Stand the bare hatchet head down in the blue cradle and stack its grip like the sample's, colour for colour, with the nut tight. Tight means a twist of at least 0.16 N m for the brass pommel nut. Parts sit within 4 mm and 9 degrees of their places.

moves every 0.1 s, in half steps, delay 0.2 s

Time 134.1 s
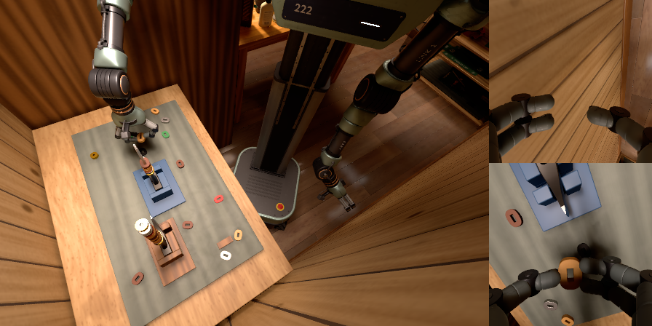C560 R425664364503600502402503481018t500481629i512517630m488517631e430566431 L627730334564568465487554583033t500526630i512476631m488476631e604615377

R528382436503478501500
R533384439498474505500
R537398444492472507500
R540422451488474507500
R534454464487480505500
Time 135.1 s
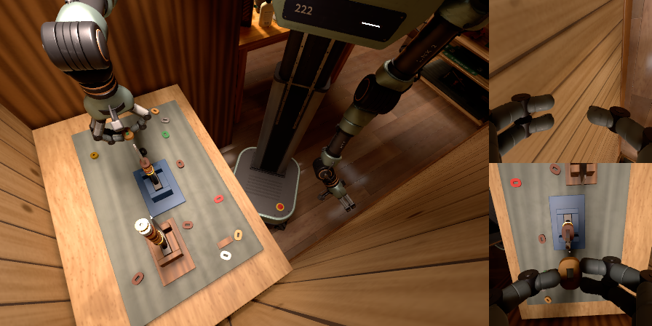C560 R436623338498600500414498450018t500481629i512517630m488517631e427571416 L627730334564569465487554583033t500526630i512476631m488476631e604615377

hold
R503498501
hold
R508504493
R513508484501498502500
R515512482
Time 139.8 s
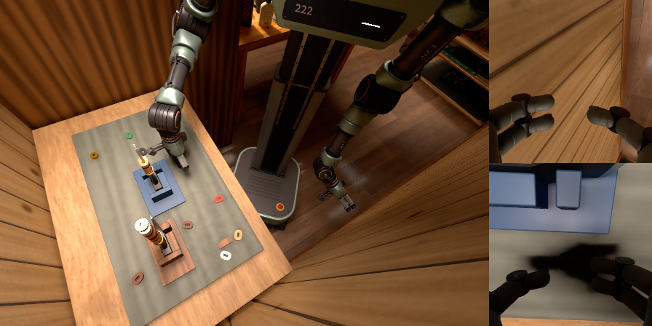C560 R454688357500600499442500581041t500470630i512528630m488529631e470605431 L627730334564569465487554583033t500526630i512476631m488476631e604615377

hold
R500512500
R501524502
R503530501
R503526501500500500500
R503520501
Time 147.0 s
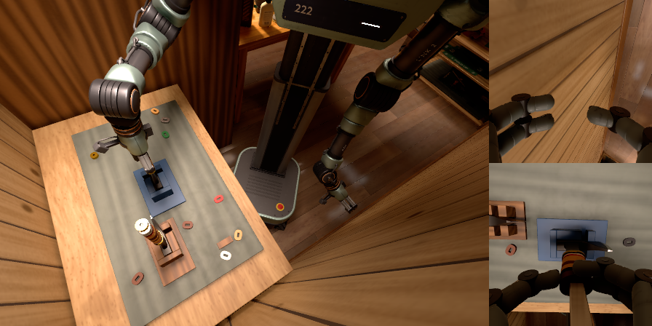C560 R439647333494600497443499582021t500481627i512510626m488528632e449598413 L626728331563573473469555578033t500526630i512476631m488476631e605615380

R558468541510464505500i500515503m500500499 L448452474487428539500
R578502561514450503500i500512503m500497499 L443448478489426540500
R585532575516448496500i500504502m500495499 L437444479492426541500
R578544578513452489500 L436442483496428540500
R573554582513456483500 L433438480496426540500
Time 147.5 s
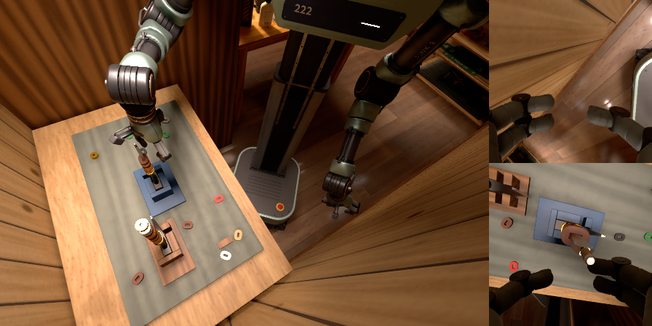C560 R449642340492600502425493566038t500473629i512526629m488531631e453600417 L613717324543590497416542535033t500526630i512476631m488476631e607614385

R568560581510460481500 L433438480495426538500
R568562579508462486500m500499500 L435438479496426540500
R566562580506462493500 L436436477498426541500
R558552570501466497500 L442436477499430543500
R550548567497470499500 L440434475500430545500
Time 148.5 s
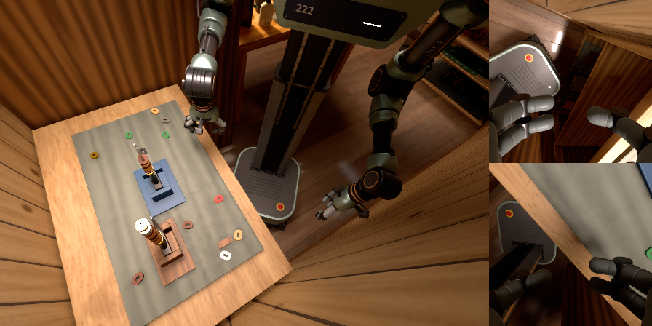C560 R480668376501600508400501508037t500472629i512527630m488526631e486599449 L579686314466594501439478423033t500526630i512476631m488476631e618614388

L495494498500492506500
hold
hold
hold
hold
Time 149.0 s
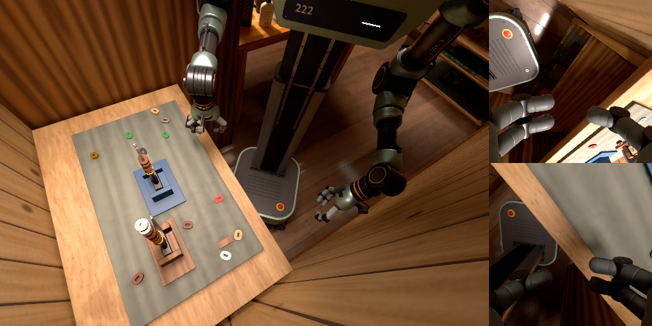C560 R480669377502600506400502507037t500472629i512527630m488526631e486597451 L574682312454589495456472415033t500526630i512476631m488476631e621613390

hold
R500500500
hold
R500500500
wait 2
B500500499
B500501494
B501502487
B501503479
B501503472
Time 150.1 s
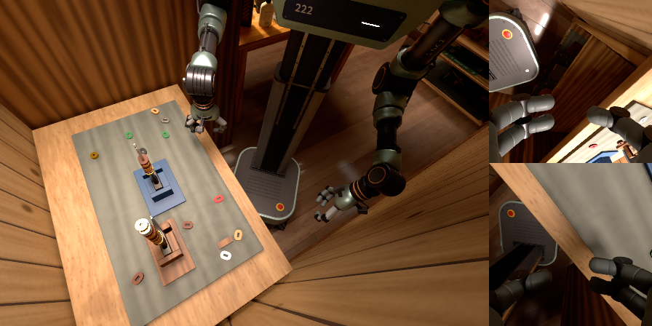C560 R480669378502600506400502508037t500472629i512527630m488526631e486597452 L573682312454589495455472415033t500526630i512476631m488476631e621613390

B501504465
B502505459
B502506453
B502506446
B502507441
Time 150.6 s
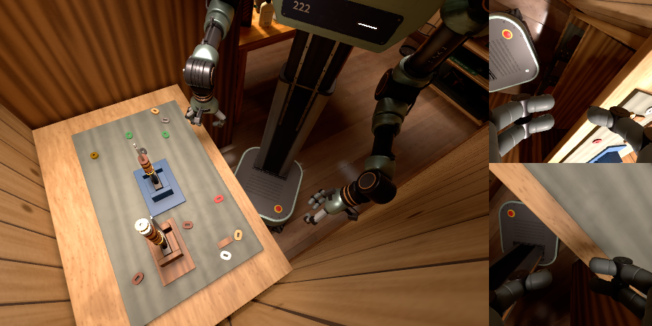C560 R479669386503600506402502519037t500472629i512527630m488526631e493597458 L564682309454589500445472421033t500526630i512476631m488476631e621613382

B503508437
B503509431
B503509427
B503509423
B503509420
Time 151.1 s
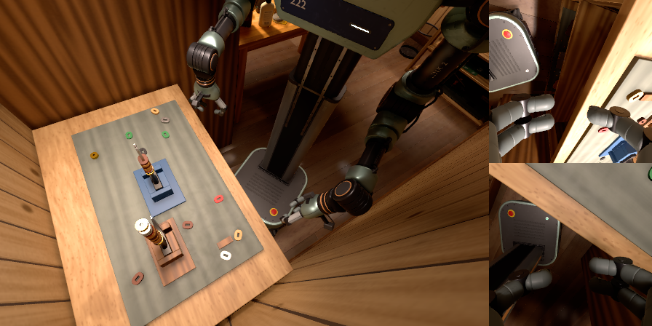C560 R481669402504600505409502541037t500472629i512527630m488526631e510597469 L546682308455589511429472435033t500526630i512476631m488476631e618613367

B504510417
B504511414
B504511413
B504510411
B504510413
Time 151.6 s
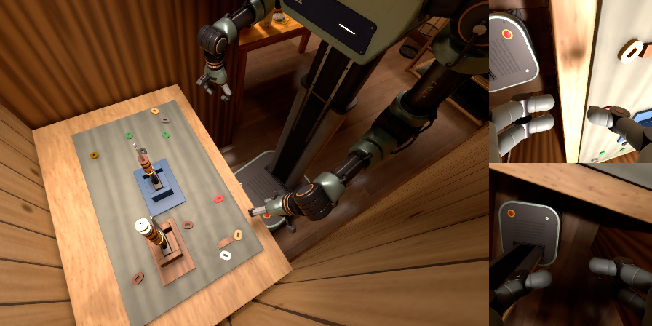C560 R488669422506600504425502566037t500472629i512527630m488526631e535597477 L523682313461589523413472459033t500526630i512476631m488476631e609613348

B504511411
B504511411
B504510413
B504510414
B503510416
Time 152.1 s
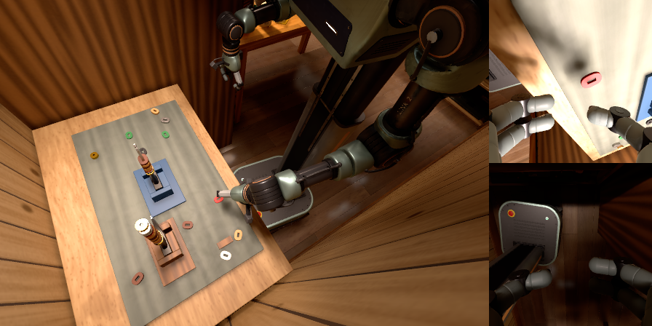C560 R502669440507600502449502586037t500472629i512527630m488526631e564597477 L501682325470589535405472488033t500526630i512476631m488476631e594613332

B503510422
B503509424
B503509428
B503508432
B503508438
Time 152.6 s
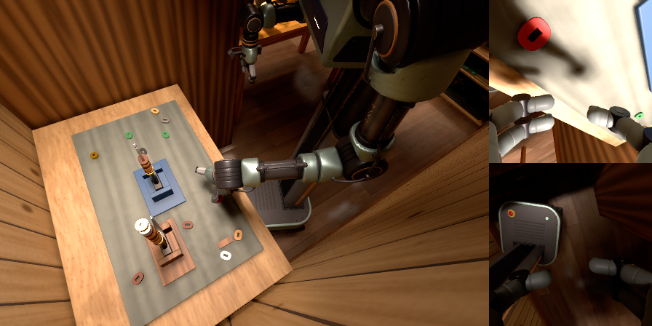C560 R519669451507600500476502597037t500472629i512527630m488526631e590597469 L486682342481589542405472516033t500526630i512476631m488476631e576613321

B503507443
B502506449
B501505456
B501505461
B501504468
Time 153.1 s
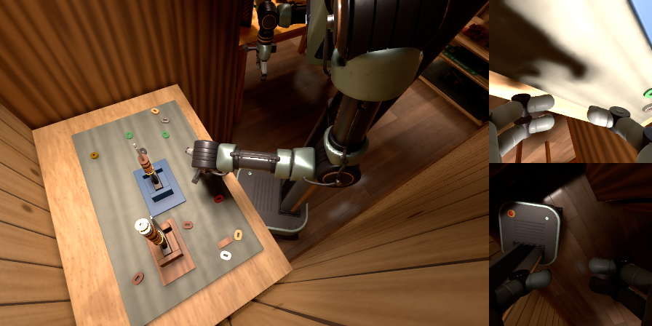C560 R533669456507600498497502600037t500472629i512527630m488526631e606597459 L477682356490589545411472536033t500526630i512476631m488476631e561613317

B501503476
B501502482
B501501490
hold
hold
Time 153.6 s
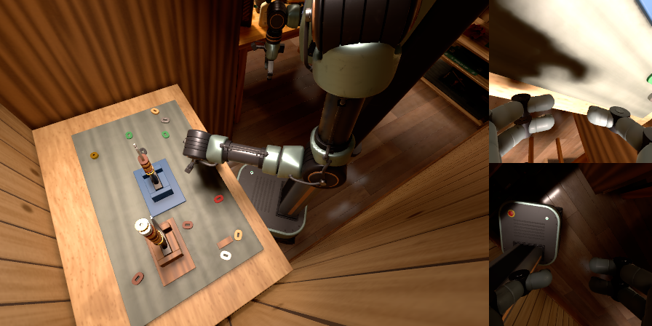C560 R540669458506600498507502600037t500472629i512527630m488526631e614597452 L475682364495589546415472544033t500526630i512476631m488476631e553613317

hold
hold
L498496477499502498500
L494494451498504494500
L492490422494506489500
L492486403489508483500
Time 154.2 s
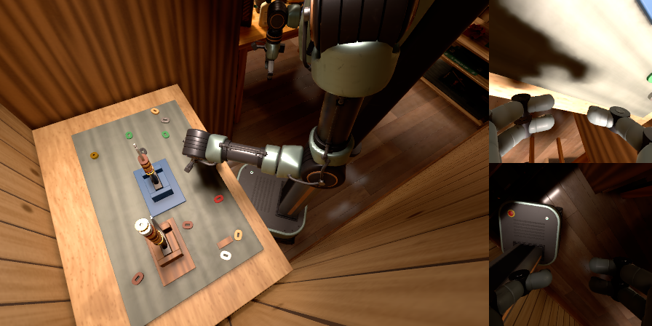C560 R540669458506600498507502600037t500472629i512527630m488526631e614597452 L475682363495589545415473545033t500526630i512476631m488476631e552613315

L488478387483508478500
L483472380480508475500
L471468383476504477500
L454466389473502478500
L431464406474498486500
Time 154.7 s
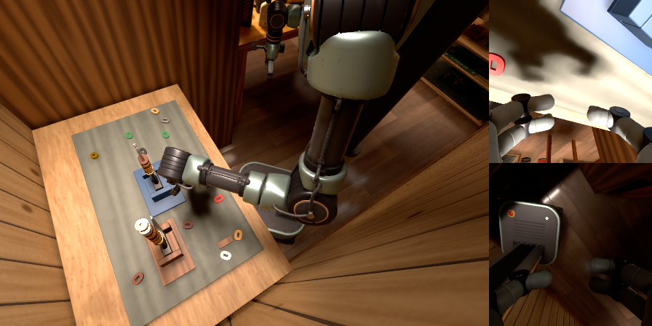C560 R540669458506600498507502600037t500472629i512527630m488526631e614597452 L472677337512593535415491552033t500526630i512476631m488476631e540609293

L409464421474494495500
L393468437479494501500
L389472449486494507500
L386476453490494512500
L389482448493496515500
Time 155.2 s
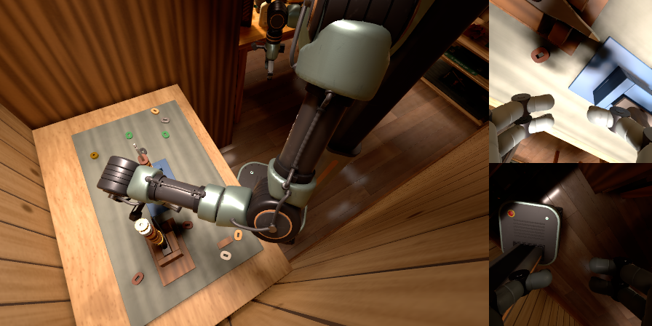C560 R540669458506600498507502600037t500472629i512527630m488526631e614597452 L453669313521597515414511549033t500526630i512476631m488476631e518604287

L408500430496500517500
L435522411498504518500
L474540395498504518500
L508550384497504516500
L532552386497504514500
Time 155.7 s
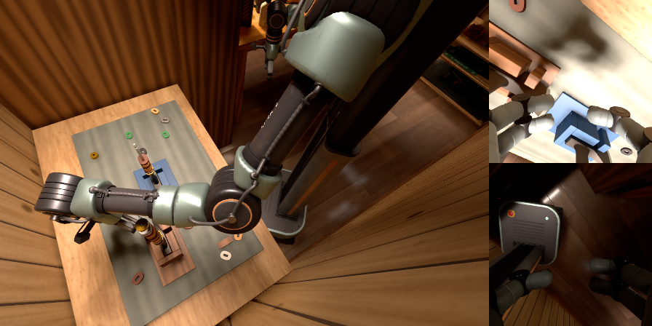C560 R540669458507600498507502600037t500472629i512527630m488526631e614597452 L427668296509599511412503547033t500526630i512476631m488476631e501599289

L539550392496504512500
L539544409495504508500
L533538428494502507500
L524536450
L517532472497500503500
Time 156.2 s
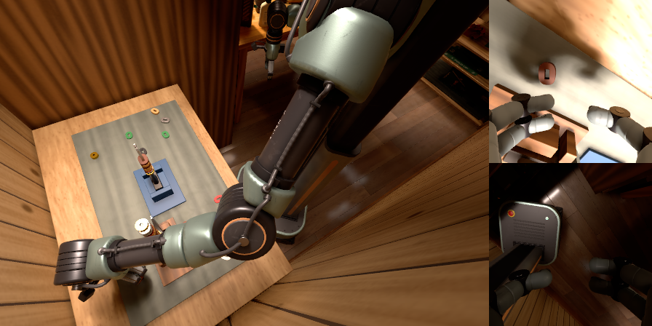C560 R540669458506600498507502600037t500472629i512527630m488526631e614597452 L432681269499600508414495551033t500526630i512476631m488476631e506594278

L509516490
L506504498
hold
hold
hold
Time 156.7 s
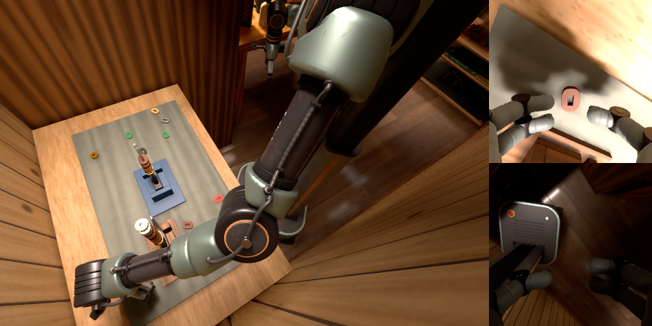C560 R540669458507600498507502600037t500472629i512527630m488526631e614597452 L436687261497600506414494551033t500526630i512476631m488476631e506594278

hold
L500496504
hold
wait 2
L501510504500506500500
L501522504500510500500
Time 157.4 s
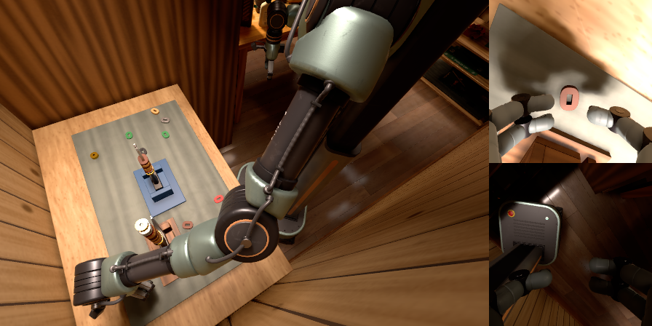C560 R540669458507600498507502600037t500472629i512527630m488526631e614597452 L436687261497600506414494551033t500526630i512476631m488476631e506594278

L503526503501508502500
L503522501
L503518501500502500500
L503512501
L502506499
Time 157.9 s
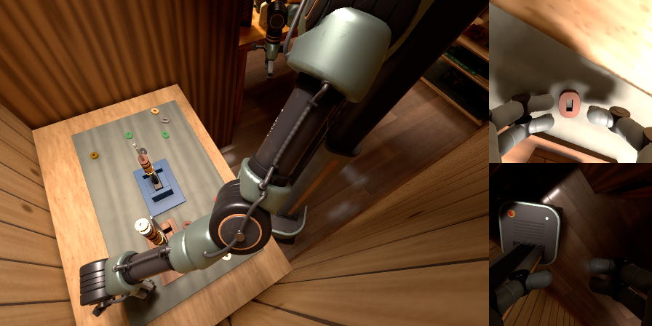C560 R540669458507600498507502600037t500472629i512527630m488526631e614597452 L436692262496600507417493555033t500526630i512476631m488476631e504595281

L502506499
L501504502
L501502502
hold
hold
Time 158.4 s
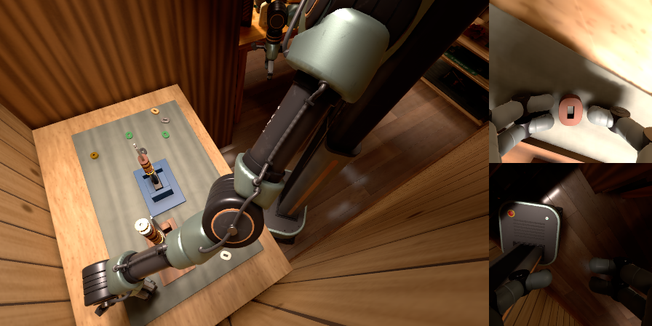C560 R540669458507600498507502600037t500472629i512527630m488526631e614597452 L436695262497600506417494556033t500526630i512475630m488476631e501595283

Lt500496500i500504501m500504500
Lt500492500i500508501m500507500
Lt500495498i500504499m500504498
Lt500490495i500508496m500508496
Lt500485491i500513494m500513494
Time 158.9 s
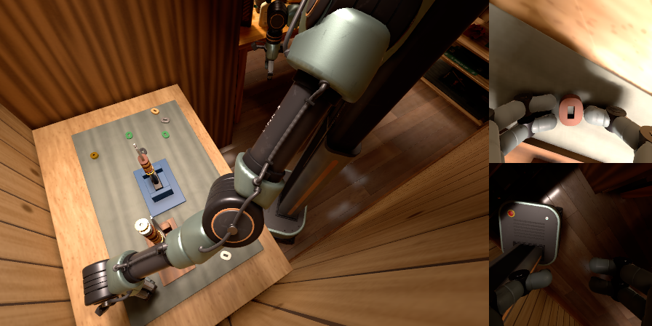C560 R540669458506600498507502600037t500472629i512527630m488526631e614597452 L436695262497600506417494556024t500521630i512479631m488480631e501595283

Lt500485491i500513494m500513494
Lt500485492i500513494m500514494
L503496501t500485492i500515494m500515493
L502490499t500484491i500515493
L499474496
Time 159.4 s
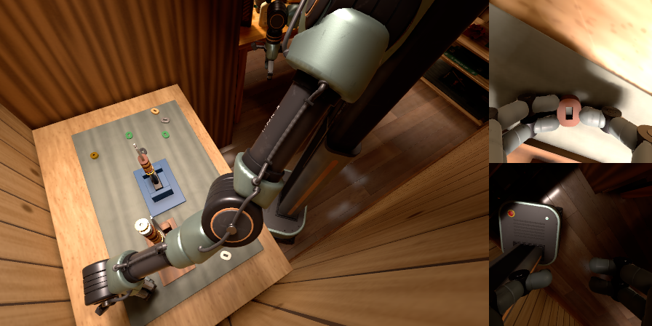C560 R540669458506600498507502600037t500472629i512527630m488526631e614597452 L436695262497600506417494556019t500517628i512481629m488482630e501595283

L494456496499504503500
L489432506501518504500
L487412518502536506500
L480400533503554507500
L474398544505568509500
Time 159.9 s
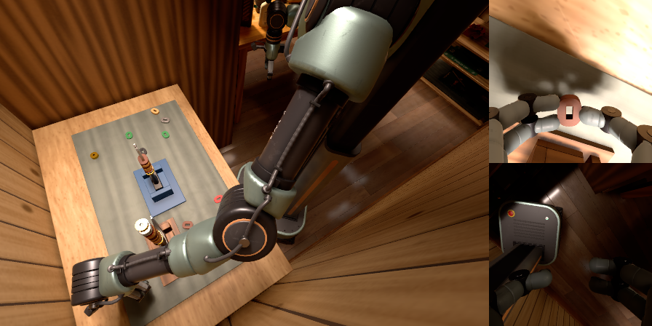C560 R540669458507600498507502600037t500472629i512527630m488526631e614597452 L434684262496600507422492563019t500517628i512481630m488482630e506594278

L470394556506574511500
L471394560506572511500t500485491i500514493
L475392565504570511500
L479394563505568513500
L482400560506566515500
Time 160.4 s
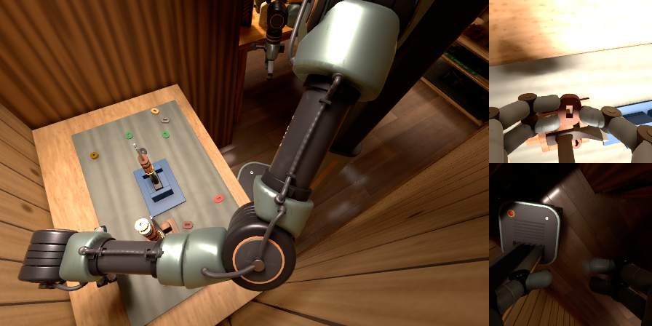C560 R540669458507600498507502600037t500472629i512527630m488526631e614597452 L427658275493599514472485595018t500517629i512482630m488482630e509586268

L487414550505558513500t500486491i500513494m500513493
L489430540504546511500i500512494
L490446531503534509500t500486491
L496470518503518507500i500511495m500512494
Lt500487492m500511494
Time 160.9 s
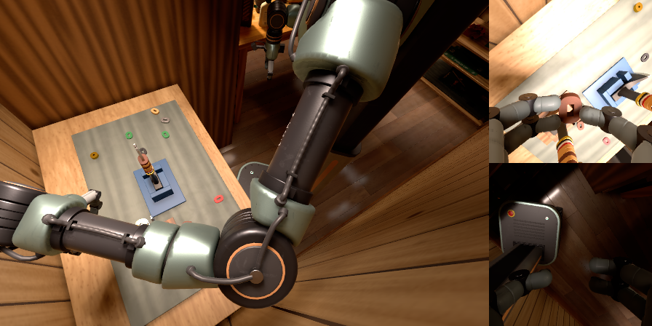C560 R540669458507600498507502600037t500472629i512527630m488526631e614597452 L422636288491597521524482595018t500518629i512482630m488483630e507580264

hold
L502498499500500500500
hold
hold
B500499500
B502492500
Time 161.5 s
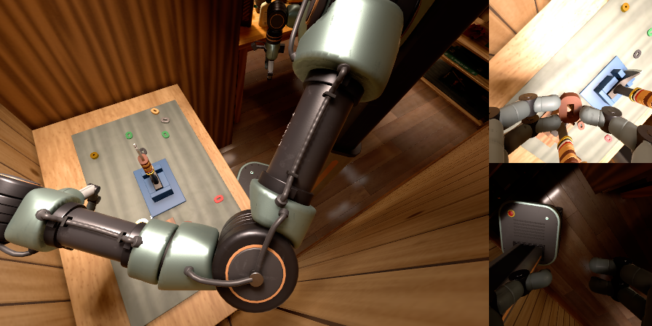C560 R540669458507600498507502600037t500472629i512527630m488526631e614597452 L422634290489597522530482594018t500518629i512482630m488483630e506578263

B506479500
B511464500
B515452500
B517445500
B518443500
